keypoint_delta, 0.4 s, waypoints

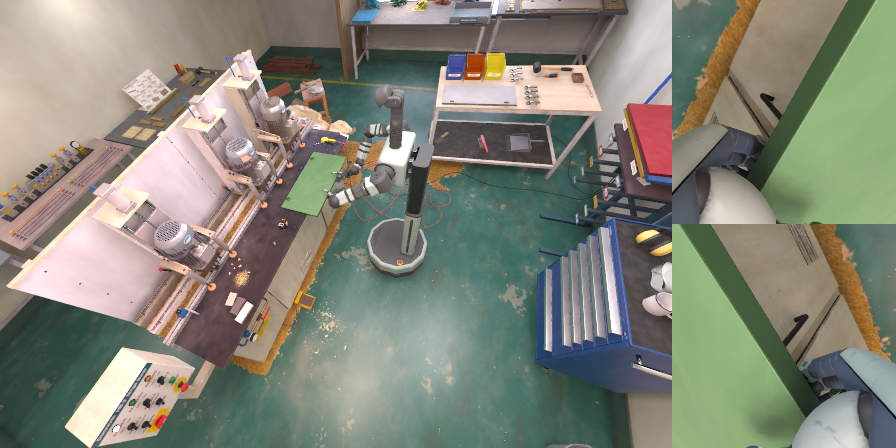R -252 1505 1429, -98 -8 21, -8 100 2, 39, tips 12 14 104, 18 65 105, 3 65 105, -11 65 102. L -317 1504 1263, -85 -6 53, 7 -100 -1, 38, tips 13 -14 104, 18 -65 105, 4 -64 105, -10 -65 102. Base. Camera 1515, -13 83 54, 99 15 0

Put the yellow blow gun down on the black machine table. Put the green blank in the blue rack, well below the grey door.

R476503509502499500500490501t500500500i500500500m500500500r500500500 L476504510502490498499499499t500499500i500500499m500499500r500500500 B500500500
